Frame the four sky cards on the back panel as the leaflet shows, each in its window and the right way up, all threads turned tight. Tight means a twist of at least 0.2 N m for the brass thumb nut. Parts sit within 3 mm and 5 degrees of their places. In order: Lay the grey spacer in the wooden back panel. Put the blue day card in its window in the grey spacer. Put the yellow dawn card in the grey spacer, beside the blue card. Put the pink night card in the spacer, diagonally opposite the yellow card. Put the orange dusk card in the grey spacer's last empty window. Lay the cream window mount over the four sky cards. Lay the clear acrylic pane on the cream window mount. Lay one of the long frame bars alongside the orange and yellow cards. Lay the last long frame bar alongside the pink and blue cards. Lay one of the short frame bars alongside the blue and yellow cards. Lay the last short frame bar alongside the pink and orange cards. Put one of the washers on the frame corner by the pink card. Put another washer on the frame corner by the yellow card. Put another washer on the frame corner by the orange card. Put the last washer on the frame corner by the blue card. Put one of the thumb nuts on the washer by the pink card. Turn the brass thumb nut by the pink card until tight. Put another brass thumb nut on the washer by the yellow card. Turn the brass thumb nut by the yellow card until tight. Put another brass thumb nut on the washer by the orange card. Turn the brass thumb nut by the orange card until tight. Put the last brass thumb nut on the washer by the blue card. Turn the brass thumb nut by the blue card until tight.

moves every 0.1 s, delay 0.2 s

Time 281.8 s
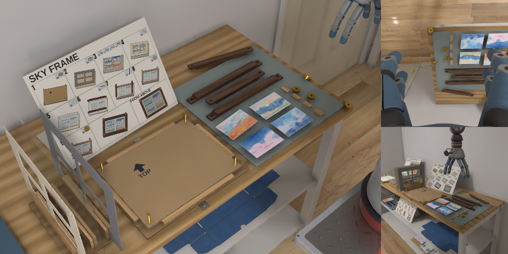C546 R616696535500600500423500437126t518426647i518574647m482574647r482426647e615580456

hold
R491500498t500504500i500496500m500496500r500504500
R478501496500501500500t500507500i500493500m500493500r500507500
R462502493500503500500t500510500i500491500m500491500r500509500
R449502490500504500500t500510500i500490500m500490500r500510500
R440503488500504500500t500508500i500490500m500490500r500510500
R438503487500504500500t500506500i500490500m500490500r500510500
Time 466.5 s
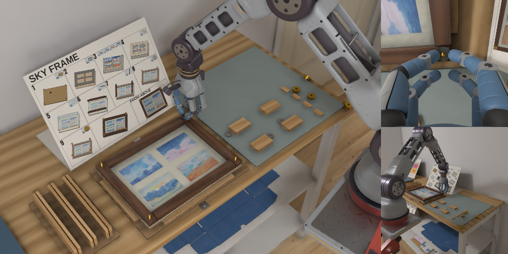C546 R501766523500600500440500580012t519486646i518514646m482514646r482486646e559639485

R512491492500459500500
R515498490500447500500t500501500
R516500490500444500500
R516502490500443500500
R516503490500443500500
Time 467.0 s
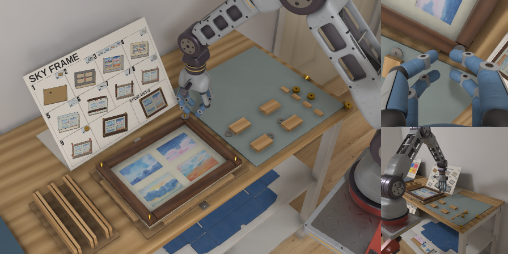C546 R506759520500600500404500529015t519484647i518516646m482516646r482484647e564633482

R515504489500442500500
R515505489500442500500
R516505489500443499500
R516505490500443499500
R515505490500442500500
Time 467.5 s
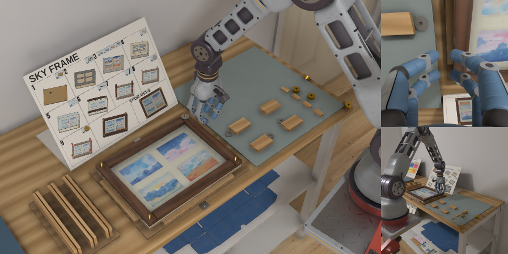C546 R515761514499600500428500430015t519485647i518516646m482516646r482484647e568629480

R515505490500442500500
R515505490500444500500
R515506490500446500500
R512504492500456500500
R508502494500468499500
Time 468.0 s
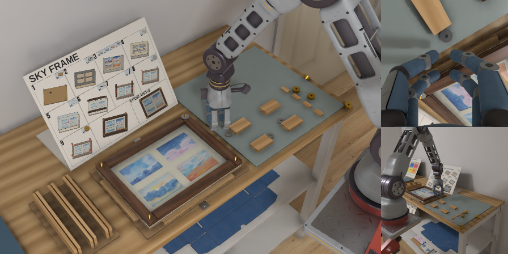C546 R523764509500600500525500403015t519485647i518516646m482516646r482484647e571626478

R504501497500482500500
hold
hold
hold
R503508500
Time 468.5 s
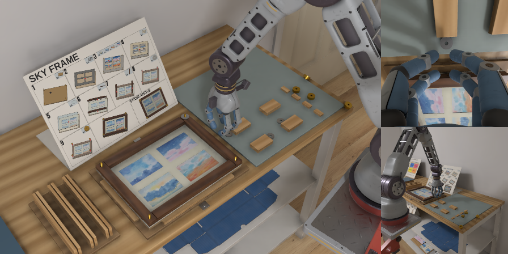C546 R526765507500600500561500421015t519485647i518516646m482516646r482484647e572625477

R506516501
R506518501
R504514500
R501512500
R501510500
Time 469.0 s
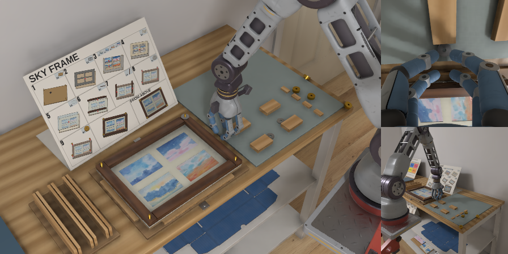C546 R528770507500600500561500421015t519485647i518516646m482516646r482484647e570628479

R500506500
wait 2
Rt500499500
Rt500501500i500499500m500499500r500502500
Rt500505500i500495500m500495500r500506500
hold
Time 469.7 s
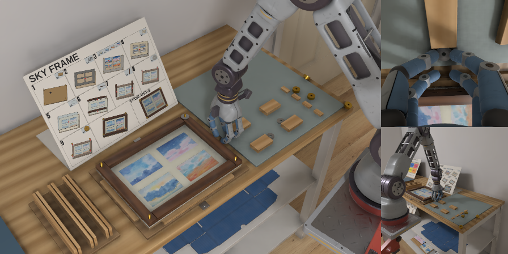C546 R528774507500600500561500421015t519485646i518516646m482516646r482484647e568630481

Rt500505500i500501500m500495500r500506500
Rt500505500i500501500m500495500r500506500
Rt499500500m500495500r500506500
Rt500499500m500495500
Rt500503499i500497499m500498499r500503498
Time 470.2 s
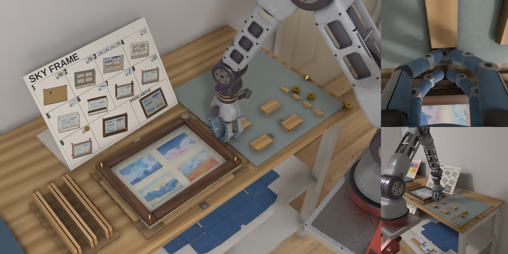C546 R528774507500600500561500421009t519490647i518515647m482509647r482493647e568630481

Rt500507498i500492497m500493496r500508496
Rt500510496i500487495m500489494r500512493
hold
hold
Rr500511495
hold
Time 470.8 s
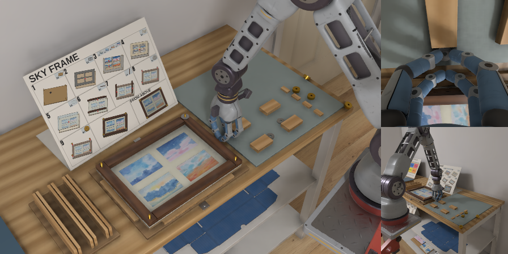C546 R528774507500600500561500421008t518490647i518515647m482507646r482495646e568630481

hold
R500489500
R499476498
R493468489
R484471479
R475480466
R468491456
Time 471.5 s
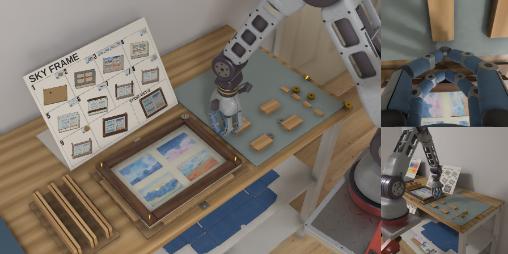C546 R527766505500600500561500420008t519491647i518515647m482507646r482495646e572625476

R465497450
R465498450
R465498450500500500500
R465498450
R465498450
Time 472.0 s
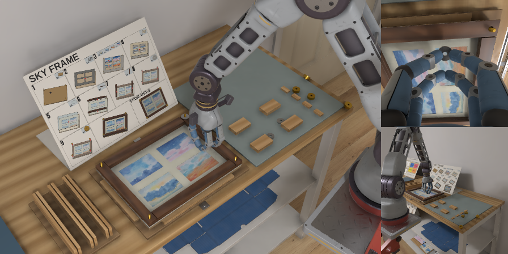C546 R512760485500600500561500420008t519491647i518515647m482507646r482495646e567624462

R465497450
R464497450
R464498451
R464498450
R465498450
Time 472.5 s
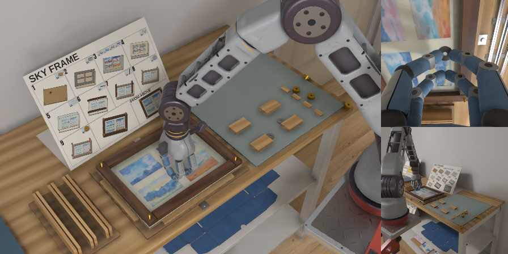C546 R492759455500600501561500420008t519491647i518515647m482507646r482495646e557628448

R466498452
R468498455
R475498465
R483499476
R492500488
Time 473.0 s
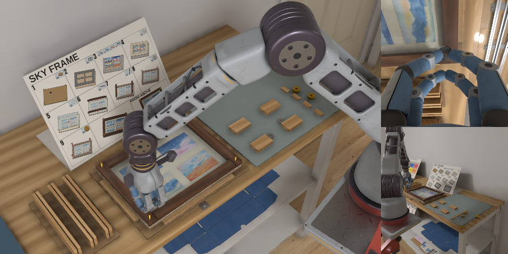C546 R473757429500600501561500420008t519491647i518515647m482507646r482495646e548637435

R498500496
hold
hold
R505506504
R510511508
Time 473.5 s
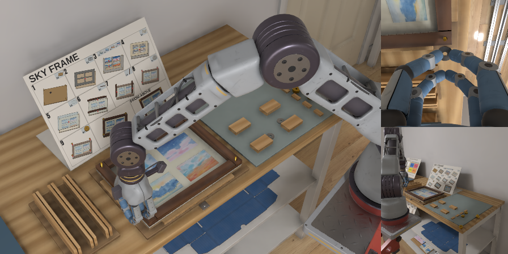C546 R469757423500600500561500421008t519491647i518515647m482507646r482495646e546640432

R509512507
R505509503
R503506501
hold
hold
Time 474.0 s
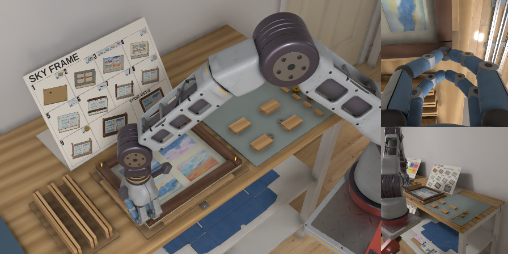C546 R472762425500600500561500420008t519491647i518515647m482507646r482495646e546640433

hold
R499501500
R499503500
R500505500
R500505500
R500505500
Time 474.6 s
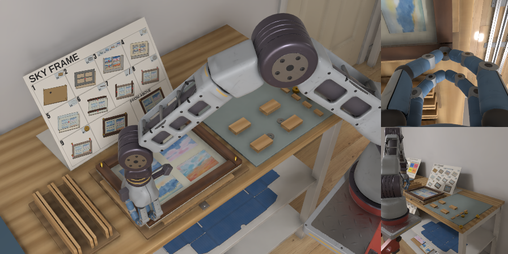C546 R472763425500600500561500420008t519491647i518515647m482507646r482495646e545640433

R500505500
R500505500
R500505500
R500504500
R500500500
